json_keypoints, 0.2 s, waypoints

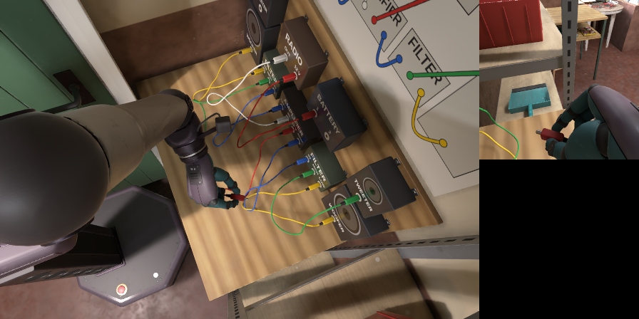R 465 -122 228, 52 -32 -79, -52 -86 0, 2, tips 16 35 124, 16 58 126, 6 45 63, -10 43 56, -22 42 51. Base. Camera 404 -233 892, 15 27 -95, 92 -38 4
{"arm": {"points": [402.0, -84.0, 323.1, 470.6, -113.0, 228.4, 459.3, -131.9, 228.5], "thumb": [15.9, 34.5, 124.2], "index": [16.1, 57.9, 125.6], "middle": [6.4, 45.2, 62.9], "ring": [-10.3, 42.6, 56.0], "little": [-22.3, 41.9, 50.9]}, "base": [0.0, 0.0, 0.000]}

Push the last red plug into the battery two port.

{"arm": {"points": [438.3, -83.2, 345.6, 511.4, -97.0, 250.8, 505.1, -116.0, 250.9], "thumb": [16.9, 45.5, 121.2], "index": [17.6, 49.4, 122.9], "middle": [6.4, 45.2, 62.8], "ring": [-10.7, 42.0, 55.8], "little": [-21.8, 42.0, 50.9]}}
